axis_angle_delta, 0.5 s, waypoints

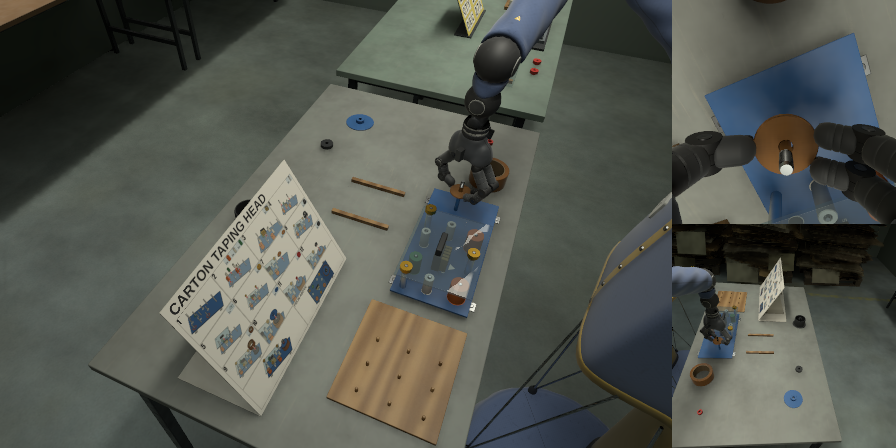R 532 -180 85, -1 0 -100, -97 25 1, 43, tips 0 -33 159, 15 32 161, -15 32 161. Base. Camera 285 740 903, 39 -57 -73, -82 -57 0

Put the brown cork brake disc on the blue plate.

position: 0.0 0.0 -5.9; rotation: 0.32 -0.92 -0.20 0.2; gripper: 2.8; thumb: 0.0 0.5 -0.2; index: 0.0 -0.3 -0.1; middle: 0.0 -0.3 -0.1
